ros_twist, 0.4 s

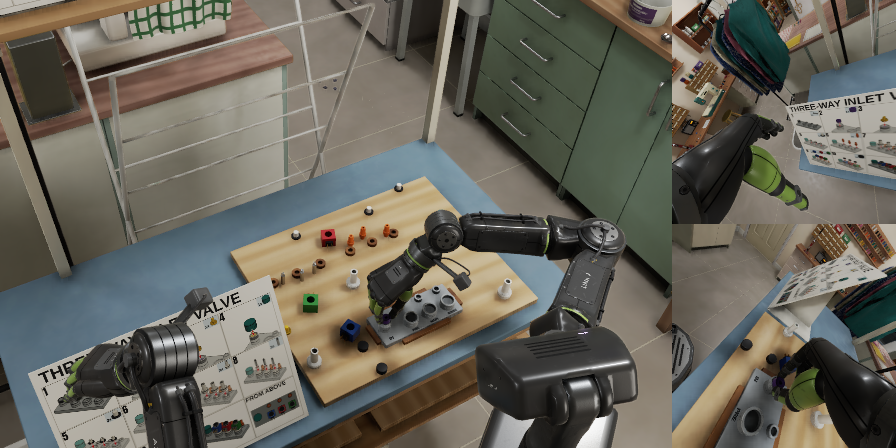R 353 -331 73, 6 2 -100, 60 80 5, 6, tips 15 31 125, 16 59 126, 6 45 65, -10 42 58, -21 41 52. L 566 163 371, 0 0 -100, -100 0 0, 96, tips 15 12 123, 21 -106 124, 4 -106 125, -13 -107 122, -28 -104 102. Base. Camera 112 527 1287, 26 -63 -73, -91 -42 3

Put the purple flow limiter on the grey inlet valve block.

right_twist: {linear: {x: -0.002, y: 0.000, z: -0.003}, angular: {x: 0.00, y: 0.00, z: 0.00}}
right_gripper: {position: 0.011}
right_thumb: {thumb_x: 0.000, thumb_y: -0.034, thumb_z: 0.006}
right_index: {index_x: -0.003, index_y: 0.034, index_z: 0.007}
right_middle: {middle_x: 0.000, middle_y: 0.000, middle_z: 0.000}
right_ring: {ring_x: 0.000, ring_y: 0.000, ring_z: 0.000}
right_little: {little_x: 0.000, little_y: 0.000, little_z: 0.000}
left_twist: {linear: {x: 0.000, y: 0.000, z: 0.000}, angular: {x: 0.00, y: 0.00, z: 0.00}}
left_gripper: {position: 0.096}
left_thumb: {thumb_x: 0.000, thumb_y: 0.000, thumb_z: 0.000}
left_index: {index_x: 0.000, index_y: 0.000, index_z: 0.000}
left_middle: {middle_x: 0.000, middle_y: 0.000, middle_z: 0.000}
left_ring: {ring_x: 0.000, ring_y: 0.000, ring_z: 0.000}
left_little: {little_x: 0.000, little_y: 0.000, little_z: 0.000}
cmd_vel: {linear: {x: 0.000, y: 0.000}, angular: {z: 0.000}}
